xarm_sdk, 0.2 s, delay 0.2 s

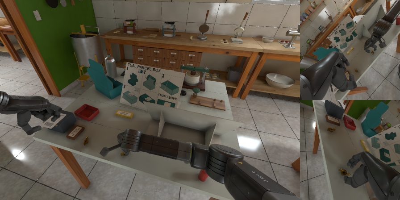R 477 78 48, 0 0 -100, 93 36 0, 33, tips 15 23 124, 24 71 125, 6 71 125, -10 40 66, -21 39 60. L 421 301 311, 0 0 -100, -77 64 0, 18, tips 17 -24 106, 17 -70 108, 6 -44 74, -10 -40 66, -22 -39 59. Base. Camera 80 -6 664, 78 -8 -62, -10 -99 0
right.set_servo_cartesian([477.4, 77.9, 47.6, 179.8, -0.1, 111.3])
right.set_gripper_position(296)
right.move_thumb(15.2, 22.7, 124.1)
right.move_index(23.8, 71.1, 125.4)
right.move_middle(6.2, 71.2, 124.7)
right.move_ring(-9.7, 40.1, 66.2)
right.move_little(-21.3, 39.1, 59.9)
left.set_servo_cartesian([420.9, 301.3, 311.4, -179.9, -0.1, -129.8])
left.set_gripper_position(159)
left.move_thumb(17.1, -23.8, 106.2)
left.move_index(17.2, -69.7, 108.1)
left.move_middle(6.2, -43.8, 74.2)
left.move_ring(-9.9, -39.8, 66.0)
left.move_little(-21.7, -38.8, 59.4)
base.move(0.0, 0.0, 0.0)

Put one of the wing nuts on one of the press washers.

right.set_servo_cartesian([477.6, 77.1, 13.7, 179.8, 0.1, 111.5])
right.move_thumb(15.3, 22.6, 124.1)
right.move_middle(6.2, 71.1, 124.8)
right.move_ring(-9.8, 40.6, 65.7)
right.move_little(-21.0, 38.9, 60.4)
left.set_servo_cartesian([420.9, 301.0, 311.4, -179.9, -0.1, -129.8])
left.move_middle(6.2, -43.8, 73.7)
left.move_little(-21.5, -38.8, 59.5)
base.move(-0.1, 0.0, 0.0)
